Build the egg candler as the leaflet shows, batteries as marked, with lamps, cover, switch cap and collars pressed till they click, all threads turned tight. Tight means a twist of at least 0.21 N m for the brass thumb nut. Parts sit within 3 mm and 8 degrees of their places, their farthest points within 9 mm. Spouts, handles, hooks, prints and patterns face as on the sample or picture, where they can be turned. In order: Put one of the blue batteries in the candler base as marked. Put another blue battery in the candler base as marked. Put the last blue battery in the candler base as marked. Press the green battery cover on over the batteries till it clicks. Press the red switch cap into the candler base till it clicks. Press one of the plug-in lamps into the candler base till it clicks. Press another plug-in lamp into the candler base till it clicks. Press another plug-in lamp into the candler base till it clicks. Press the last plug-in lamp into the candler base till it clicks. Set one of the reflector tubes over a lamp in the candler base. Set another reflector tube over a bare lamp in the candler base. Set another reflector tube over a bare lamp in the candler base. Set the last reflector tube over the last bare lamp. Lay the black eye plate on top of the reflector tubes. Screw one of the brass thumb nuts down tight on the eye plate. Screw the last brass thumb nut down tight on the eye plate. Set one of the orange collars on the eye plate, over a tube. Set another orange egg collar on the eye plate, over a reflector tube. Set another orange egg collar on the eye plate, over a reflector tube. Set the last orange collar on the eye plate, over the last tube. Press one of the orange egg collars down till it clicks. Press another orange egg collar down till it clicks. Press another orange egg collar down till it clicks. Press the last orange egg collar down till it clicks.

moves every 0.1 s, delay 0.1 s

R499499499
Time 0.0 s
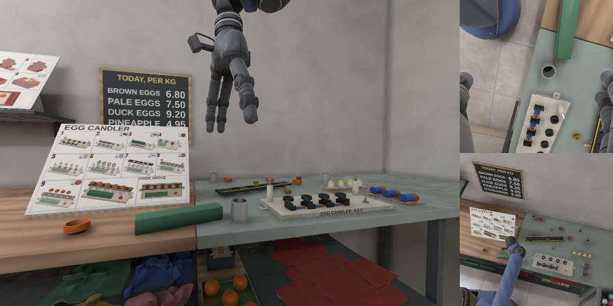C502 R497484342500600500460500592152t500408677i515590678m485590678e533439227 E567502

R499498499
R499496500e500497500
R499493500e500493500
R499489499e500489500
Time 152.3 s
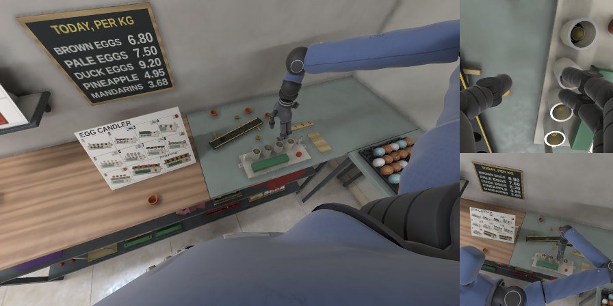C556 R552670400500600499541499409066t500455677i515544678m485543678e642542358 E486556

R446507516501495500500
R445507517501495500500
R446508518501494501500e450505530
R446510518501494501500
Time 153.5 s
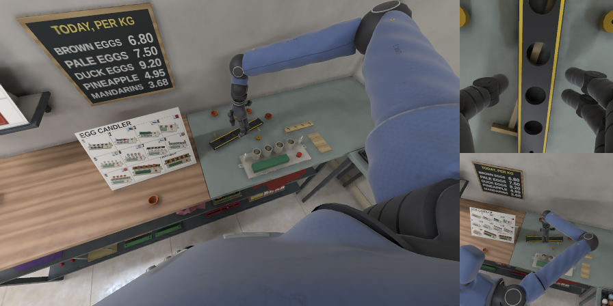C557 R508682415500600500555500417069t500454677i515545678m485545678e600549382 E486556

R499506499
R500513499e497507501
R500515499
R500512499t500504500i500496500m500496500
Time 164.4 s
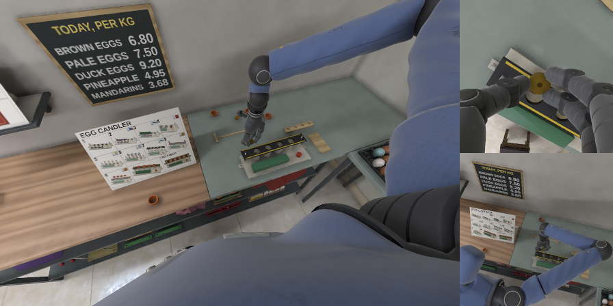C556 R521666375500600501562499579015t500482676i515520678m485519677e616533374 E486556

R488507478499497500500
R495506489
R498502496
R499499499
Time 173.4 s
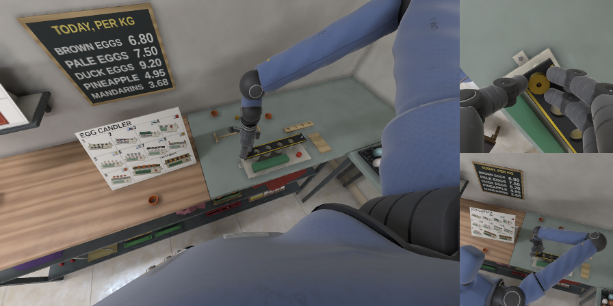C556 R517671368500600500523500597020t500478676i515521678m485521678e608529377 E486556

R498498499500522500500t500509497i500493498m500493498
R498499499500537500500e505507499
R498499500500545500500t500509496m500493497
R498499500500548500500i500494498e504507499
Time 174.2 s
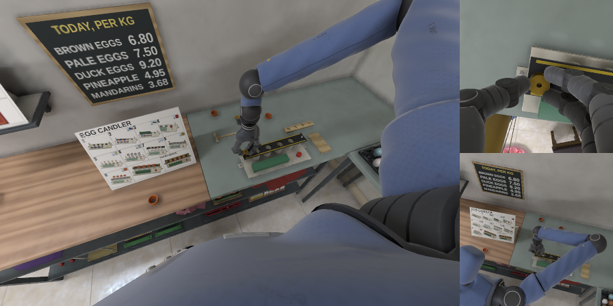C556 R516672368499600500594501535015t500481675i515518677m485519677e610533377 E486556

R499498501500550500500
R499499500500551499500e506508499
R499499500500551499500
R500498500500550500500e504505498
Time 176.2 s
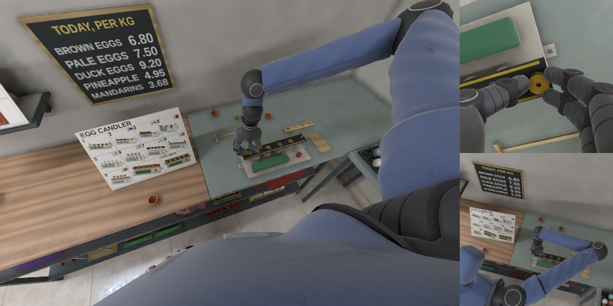C556 R518672368500600500402500521016t500480676i515518678m485519677e618548374 E486556

R498499498500548500500m500495498
R498499498500549500500e500498500
R498499498501547500500t500505498i500498499m500497499
R498499498501538500500t500504499
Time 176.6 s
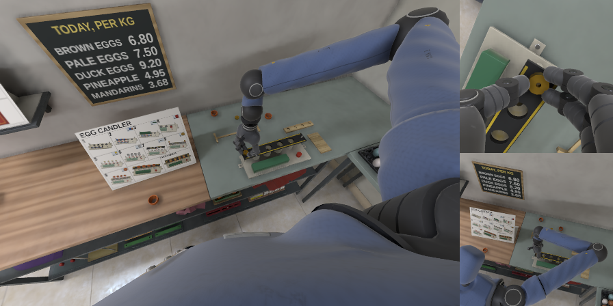C556 R517672368500600500439500580016t500480676i515518678m485518677e617549375 E486556

R498499498500527500500i500499500m500498500
R499499498500514500500e502500499
R499499499500505500500
Rt500503499
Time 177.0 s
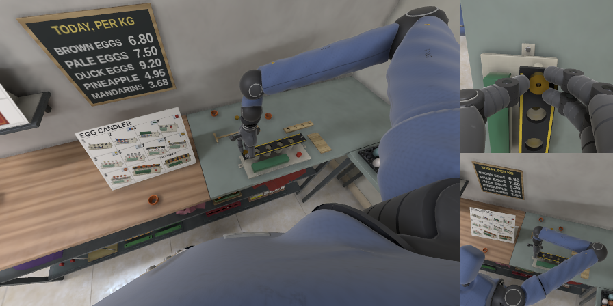C556 R517672368500600500469500595016t500480677i515519678m485519678e617549375 E486556

Rt500502499m500498499
Ri500499500m500499500
R499499499500499500500t500501500i500500499
R499499498500496500500t500499500i500501500m500501500
R499499499500489500500t500498500i500503500m500502500
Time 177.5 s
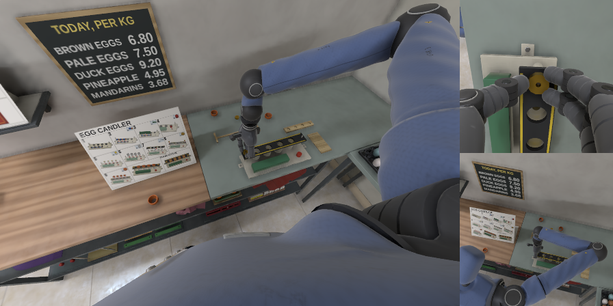C556 R517671368500600500468500595017t500479677i515519678m485519678e617549375 E486556

R499499499500480500500t500497500i500504500m500504500
R500499499500467500500t500496500i500505500m500505500
R501499499500457500500t500495500i500505500m500506500e502496499
R501499499500453500500t500497500m500504500
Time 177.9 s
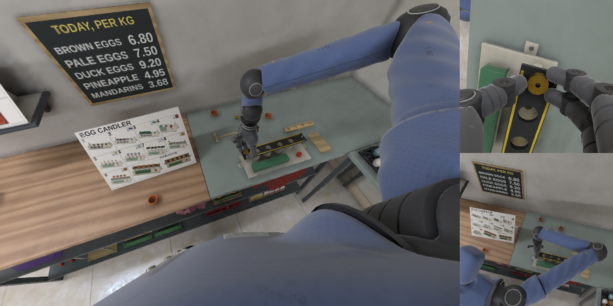C556 R517672368500600500436500577025t500475677i515523678m485523678e618548374 E486556

R499498500500452500500m500502500e500494500
R499499500500452500500
R500498501500452500500
R500499500500451500500e502495499
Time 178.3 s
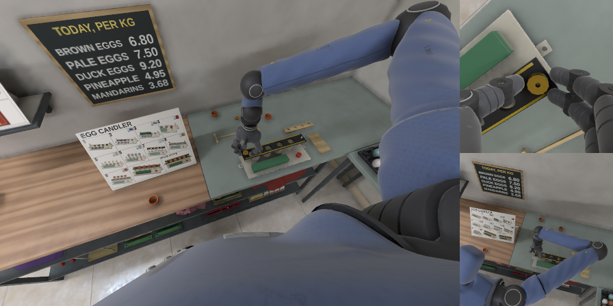C556 R517673368500600500402500517030t500473677i515526678m485526678e617548375 E486556

R499498500500452500500
R498498500500452500500
R498498500500452500500e500495500
R499499500500452500500
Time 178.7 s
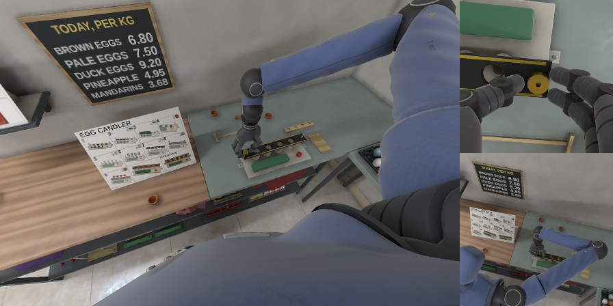C556 R517672369500600500414500450030t500473677i515526678m485526678e616544375 E486556

R499499500500451500500e500494500
R499499500500451500500
R498499499500452500500e500496500
R497499499500452500500
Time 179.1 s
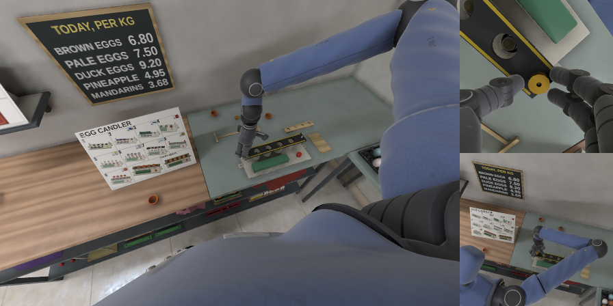C556 R517672369500600500460500408030t500473677i515526678m485526678e615542376 E486556

R497498499500451500500e498494501
R498498498500451500500
R498499498500450500500e500495500
R498500498500450500500e501494500
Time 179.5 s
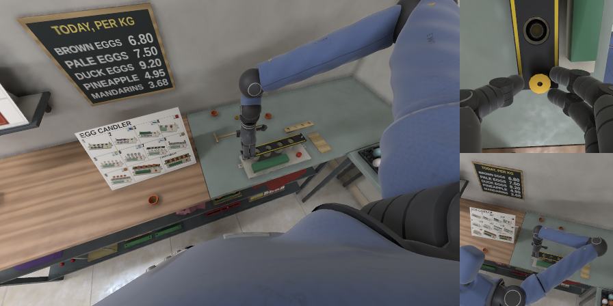C556 R516672369500600500538500408030t500473677i515526678m485526678e613539377 E486556

R498498498500450501500
R498497498500449500500e501494500
R499499497500449500500e499494500
R499498497500449500500
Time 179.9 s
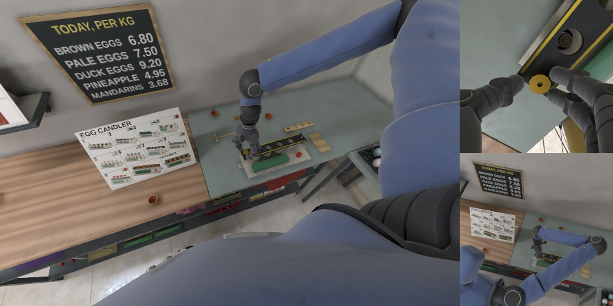C556 R516672369500600500586500449030t500473677i515526678m485526678e612537377 E486556

R499499497500450500500
R499499497500450500500e499494500
R500499498500449500500
R500498498500450500500e501494499
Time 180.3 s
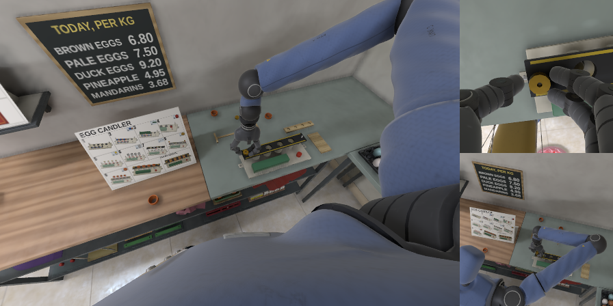C556 R516672368500600500598500520030t500473677i515526678m485526678e610534377 E486556

R500499497500451500500t500504500i500497500m500497500
R500498497500452500500t500506500i500495500m500495500e501495499
R501498498500452500500e500493499
R501499499500459500500i500495500m500495500
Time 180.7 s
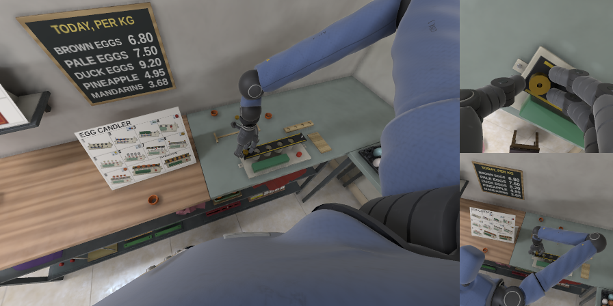C556 R516671368500600500553500585023t500477677i515523678m485523678e608530377 E486556

R500499498500470500500t500504499i500498500m500498500
R499499498500489500500t500508497i500495498m500495498
R499499499500509500500t500512495i500493497m500492497
R498499499500527500500t500510496e504504499
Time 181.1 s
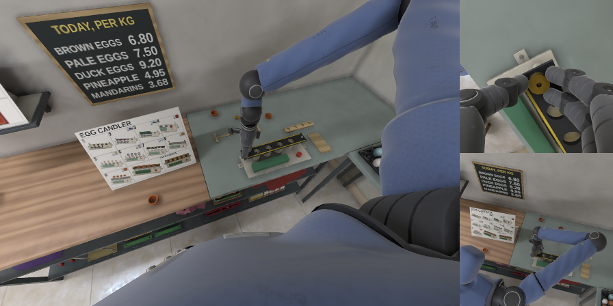C556 R517672367500600501521500598018t500480677i515520678m485521678e608530377 E486556

R498498500500540500500i500493498
R498498500500547500500i500494498m500494498e504505499
R498498500500549500500t500510497i500493498m500493498
R498498500500549500500
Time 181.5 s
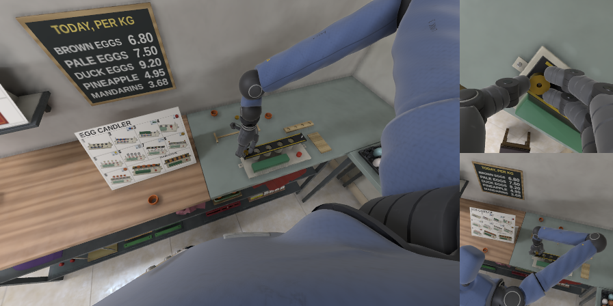C556 R516672368500600500573500568016t500481676i515519677m485519677e609532377 E486556

R499498500500548500500
R499498500501548500500e506506498
R499498501501549499500t500507497i500494498m500494498
R499498501500550499500t500505498i500496499m500495499
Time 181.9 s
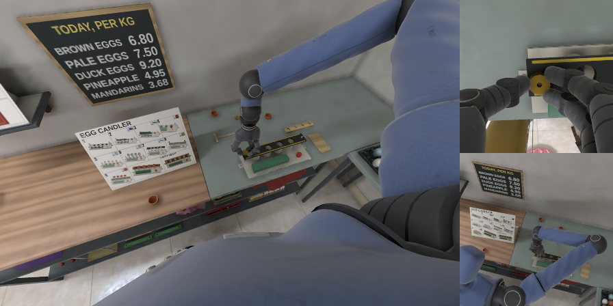C556 R516672368499600500600501504015t500481676i515519677m485519678e610535377 E486556

R499498500500551500500i500497499m500496499e506506498
R500499500500552500500t500504499m500496499
R500499500500551500500t500503499i500497499
R500499499501551500500m500497499e508509497
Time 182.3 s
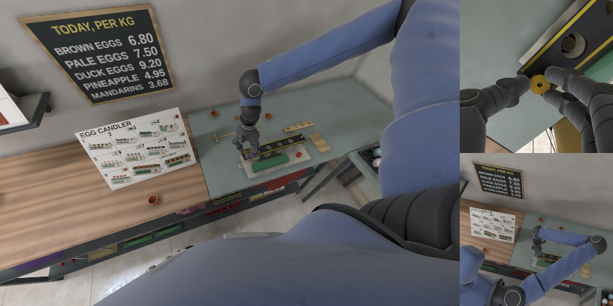C556 R516672369500600500582500442016t500481676i515520678m485520678e612537377 E486556

R501499499501551499500i500498500
R500498499500551499500t500503499i500498499e506507498
R500499499500550500500t500504498e505505498
R501499499500549500500
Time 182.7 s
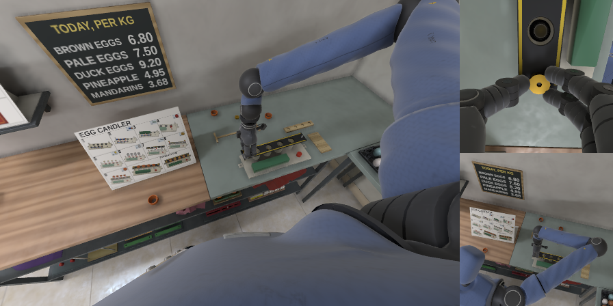C556 R517671369500600500513500401017t500481676i515520678m485520678e614540376 E486556

R500499498500549500500i500497499
R500499498500548500500t500506497i500495498m500495498e506508497
R500498498501549500500t500510497i500493498m500493498
R500498498500549500500
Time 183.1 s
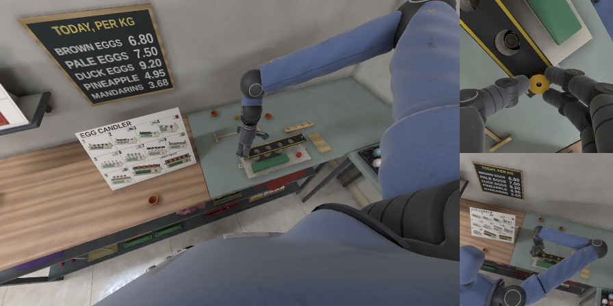C556 R517672369499600500445500417016t500481676i515519677m485519677e616543375 E486556

R500498498500549500500t500510497i500493498e506506497
R500499497500549500500
R499499497500548499500t500508497i500495498m500495498e503504499
R499499497500548500500t500506498i500496499m500496499
